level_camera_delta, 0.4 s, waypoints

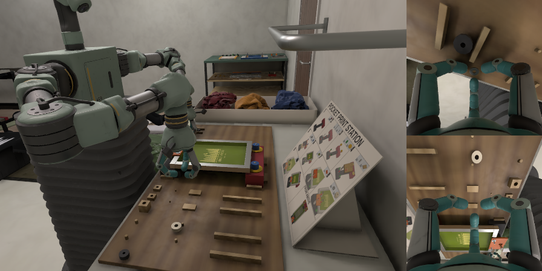R -79 379 623, 1 100 0, -75 1 66, 26, tips 0 -21 132, 18 11 132, -18 11 132. L -104 510 1228, 0 100 0, 67 0 -74, 29, tips 0 22 133, 19 -11 132, -19 -11 132. Base. Camera 521, -2 39 92, 100 6 0

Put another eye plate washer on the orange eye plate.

R500500500500500500501t500500500i500500500m500500500 L500501500500500500487t500493500i494504500m506504500 B500500500
